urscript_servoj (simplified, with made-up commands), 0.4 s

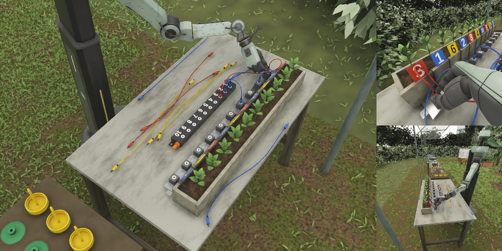R joints 31 35 60 -43 -67 123, 655 -507 869, 56 -39 -74, -65 -76 -9, 0, tips 20 43 148, 22 67 150, 8 54 76, -14 52 67. Torso joints 642. Base. Camera -545 -1541 2270, 36 52 -77, 83 -56 0
servoj([0.5470, 0.6062, 1.0509, -0.7428, -1.1745, 2.1459])
rq_move(255)
set_thumb([0.020, 0.043, 0.148])
set_index([0.022, 0.067, 0.150])
set_middle([0.008, 0.054, 0.076])
set_ring([-0.014, 0.052, 0.067])
set_torso([0.642])
set_base([0.000, 0.000, 0.0000])

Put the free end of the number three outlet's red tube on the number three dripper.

servoj([0.5471, 0.6090, 1.0467, -0.7414, -1.1746, 2.1446])
rq_move(245)
set_thumb([0.019, 0.038, 0.148])
set_index([0.021, 0.073, 0.150])
set_middle([0.007, 0.053, 0.088])
set_ring([-0.014, 0.049, 0.077])
